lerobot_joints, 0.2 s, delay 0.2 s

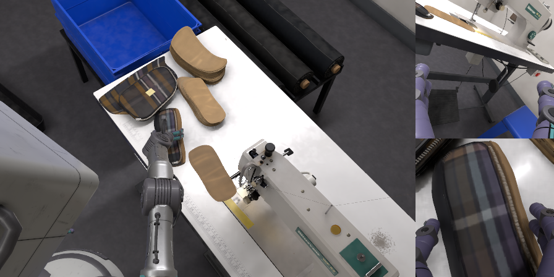R joints 99 -8 14 47 113 17 -33, 561 -90 778, 70 -1 -72, 9 -99 9, 74, tips 0 -44 96, 8 41 97, -8 42 97. L joints 106 66 22 127 50 -41 -60, 241 103 827, 26 -96 -7, -87 -26 42, 83, tips 0 50 96, 8 -49 97, -8 -49 97. Torso joints 218. Camera -88 -288 1925, 49 6 -87, 14 -99 2
{"right_j1.pos": 99.4, "right_j2.pos": -7.8, "right_j3.pos": 13.6, "right_j4.pos": 47.1, "right_j5.pos": 113.5, "right_j6.pos": 17.4, "right_j7.pos": -33.3, "right_grip.pos": 89, "right_thumb_x.pos": 0.0, "right_thumb_y.pos": -43.5, "right_thumb_z.pos": 96.0, "right_index_x.pos": 7.6, "right_index_y.pos": 41.1, "right_index_z.pos": 97.2, "right_middle_x.pos": -7.6, "right_middle_y.pos": 41.8, "right_middle_z.pos": 96.8, "left_j1.pos": 106.0, "left_j2.pos": 66.2, "left_j3.pos": 21.8, "left_j4.pos": 127.0, "left_j5.pos": 50.1, "left_j6.pos": -41.0, "left_j7.pos": -60.4, "left_grip.pos": 100, "left_thumb_x.pos": 0.0, "left_thumb_y.pos": 50.0, "left_thumb_z.pos": 96.0, "left_index_x.pos": 7.6, "left_index_y.pos": -49.4, "left_index_z.pos": 96.7, "left_middle_x.pos": -7.6, "left_middle_y.pos": -49.4, "left_middle_z.pos": 96.7, "t1.pos": 218.0}

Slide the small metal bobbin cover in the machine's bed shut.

{"right_j1.pos": 109.1, "right_j2.pos": -6.4, "right_j3.pos": 11.1, "right_j4.pos": 57.3, "right_j5.pos": 113.8, "right_j6.pos": 17.7, "right_j7.pos": -25.3, "right_grip.pos": 100, "right_thumb_x.pos": 0.0, "right_thumb_y.pos": -49.4, "right_thumb_z.pos": 96.0, "right_index_x.pos": 7.6, "right_index_y.pos": 49.4, "right_index_z.pos": 96.6, "right_middle_x.pos": -7.6, "right_middle_y.pos": 49.4, "right_middle_z.pos": 96.8, "left_j1.pos": 106.0, "left_j2.pos": 66.2, "left_j3.pos": 21.8, "left_j4.pos": 127.0, "left_j5.pos": 50.1, "left_j6.pos": -41.0, "left_j7.pos": -60.4, "left_grip.pos": 100, "left_thumb_x.pos": 0.0, "left_thumb_y.pos": 50.0, "left_thumb_z.pos": 96.0, "left_index_x.pos": 7.6, "left_index_y.pos": -49.4, "left_index_z.pos": 96.7, "left_middle_x.pos": -7.6, "left_middle_y.pos": -49.4, "left_middle_z.pos": 96.7, "t1.pos": 218.1}
